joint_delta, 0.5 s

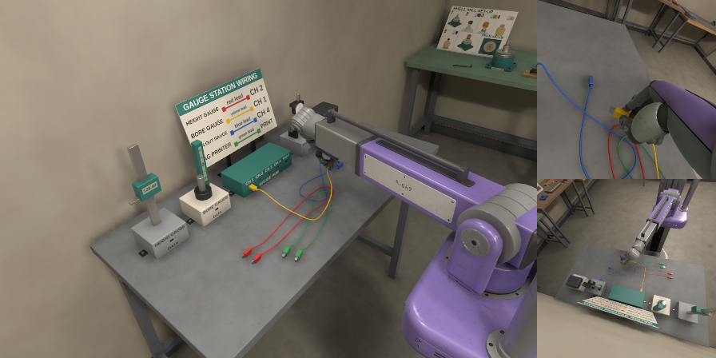R joints 17 87 160 -29 -93 120, 642 -276 953, 22 -1 -97, -68 -72 -15, 3, tips 18 51 117, 21 72 124, 5 67 125, -8 25 74, -19 28 73. Torso joints 700. Base. Camera 19 686 1720, 56 -59 -58, -76 -65 -6

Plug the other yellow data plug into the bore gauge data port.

R468523460759570379497t501524482i500487498m500489496r500500502l503500499 B500500500
